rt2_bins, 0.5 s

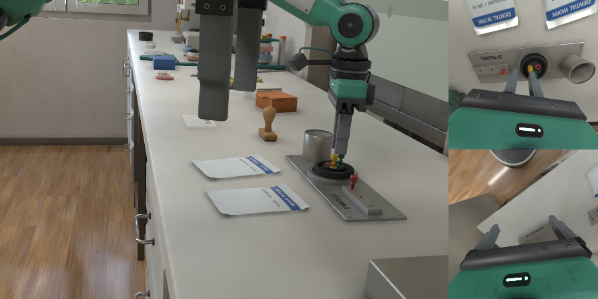R 531 14 1154, 0 0 -100, 0 100 0, 110. L 632 502 977, 0 -1 -100, -15 99 -1, 24. Camera 615 -397 1234, -20 93 -30, 97 23 6

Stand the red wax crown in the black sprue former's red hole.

0 128 128 128 128 128 128 0 144 102 128 129 128 59 199
